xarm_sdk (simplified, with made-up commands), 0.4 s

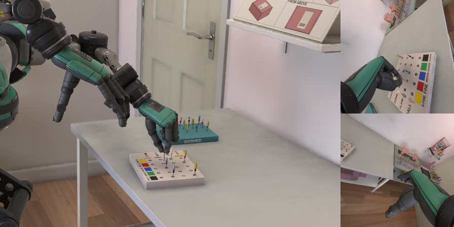R 370 -419 294, 0 0 -100, 100 0 0, 96, tips 15 -12 123, 21 106 124, 4 106 125, -13 107 122, -28 104 102. L 541 19 67, 18 11 -98, -84 54 -9, 0, tips 15 -37 125, 16 -54 126, 7 -44 73, -10 -40 65, -21 -39 58. Camera 438 -1421 614, 8 95 -30, 100 -7 4
right.set_servo_cartesian([370.3, -418.6, 293.7, -180.0, 0.0, 90.0])
right.set_gripper_position(850)
right.move_thumb(14.9, -12.0, 123.1)
right.move_index(21.1, 105.6, 124.2)
right.move_middle(3.9, 106.3, 125.3)
right.move_ring(-12.6, 106.7, 121.6)
right.move_little(-28.2, 104.3, 102.2)
left.set_servo_cartesian([541.1, 19.5, 67.5, -174.5, 10.9, -121.6])
left.set_gripper_position(0)
left.move_thumb(14.7, -37.2, 124.5)
left.move_index(16.2, -54.1, 125.9)
left.move_middle(6.6, -43.9, 73.0)
left.move_ring(-9.9, -40.3, 64.6)
left.move_little(-21.1, -39.5, 58.4)

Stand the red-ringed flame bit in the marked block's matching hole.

right.set_servo_cartesian([370.4, -418.4, 293.8, -180.0, 0.0, 90.0])
left.set_servo_cartesian([540.0, 19.7, 58.5, -175.0, 10.7, -121.7])
left.move_thumb(14.9, -39.1, 124.0)
left.move_index(16.2, -52.5, 125.4)
left.move_middle(6.6, -43.9, 72.9)
left.move_ring(-9.9, -40.4, 65.0)
left.move_little(-20.8, -39.5, 58.4)
